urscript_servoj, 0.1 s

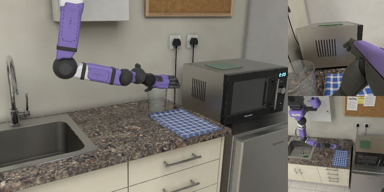R joints 14 -18 104 -29 -19 47, 432 67 1072, 45 59 -67, 89 -37 26, 93, tips 15 -36 106, 21 129 100, 4 131 104, -12 131 101, -32 123 78. Torso joints 551. Base. Camera -381 -1162 1451, 48 83 -28, 87 -50 1
servoj([0.2531, -0.3111, 1.8109, -0.5117, -0.3264, 0.8123])
rq_move(0)
set_thumb([0.015, -0.036, 0.106])
set_index([0.021, 0.129, 0.100])
set_middle([0.004, 0.131, 0.104])
set_ring([-0.012, 0.131, 0.101])
set_little([-0.032, 0.123, 0.078])
set_torso([0.551])
set_base([0.000, 0.000, 0.0000])

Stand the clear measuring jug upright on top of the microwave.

servoj([0.2848, -0.3168, 1.7282, -0.5562, -0.1875, 0.9248])
set_little([-0.032, 0.123, 0.079])
